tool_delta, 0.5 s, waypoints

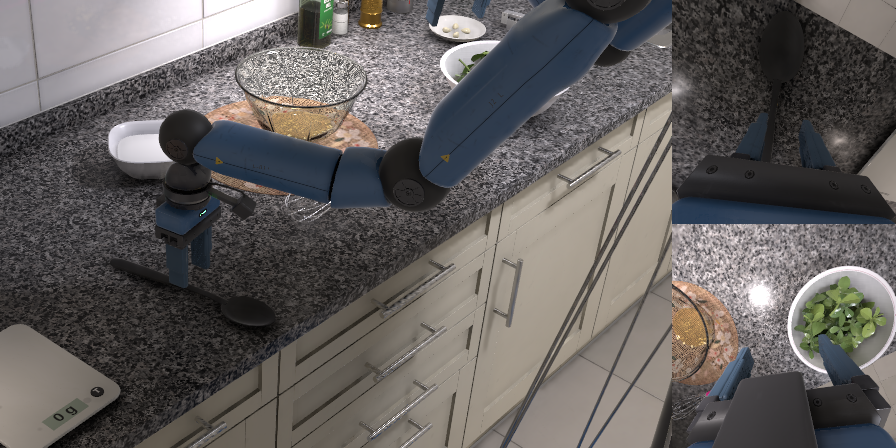R 275 846 1965, -11 97 21, 88 0 48, 94. L -159 998 1331, 0 100 0, -49 0 -87, 45. Camera 1067, 3 56 83, 100 -6 0

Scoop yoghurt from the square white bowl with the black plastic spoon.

R500500500 L498479529500500500500
